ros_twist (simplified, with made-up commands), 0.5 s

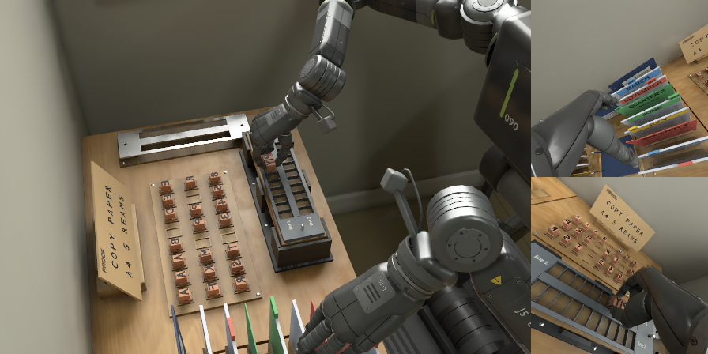R 445 -278 94, 0 0 -100, 99 -15 0, 6, tips 15 31 124, 16 61 125, 7 45 63, -10 42 56, -22 42 51. L 551 229 325, -1 0 -100, -100 0 1, 96, tips 15 12 123, 21 -106 124, 4 -106 125, -13 -107 122, -28 -104 102. Base. Camera 777 508 1015, -25 -61 -75, -93 37 1

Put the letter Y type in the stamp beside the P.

right_twist: {linear: {x: -0.002, y: 0.001, z: -0.006}, angular: {x: 0.00, y: 0.00, z: 0.00}}
right_gripper: {position: 0.011}
right_thumb: {thumb_x: -0.003, thumb_y: -0.031, thumb_z: 0.008}
right_index: {index_x: -0.004, index_y: 0.029, index_z: 0.008}
right_middle: {middle_x: 0.000, middle_y: 0.000, middle_z: 0.000}
right_ring: {ring_x: 0.000, ring_y: 0.000, ring_z: 0.000}
right_little: {little_x: 0.000, little_y: 0.000, little_z: 0.000}
left_twist: {linear: {x: 0.000, y: 0.000, z: 0.000}, angular: {x: 0.00, y: 0.00, z: 0.00}}
left_gripper: {position: 0.096}
left_thumb: {thumb_x: 0.000, thumb_y: 0.000, thumb_z: 0.000}
left_index: {index_x: 0.000, index_y: 0.000, index_z: 0.000}
left_middle: {middle_x: 0.000, middle_y: 0.000, middle_z: 0.000}
left_ring: {ring_x: 0.000, ring_y: 0.000, ring_z: 0.000}
left_little: {little_x: 0.000, little_y: 0.000, little_z: 0.000}
cmd_vel: {linear: {x: 0.000, y: 0.000}, angular: {z: 0.000}}
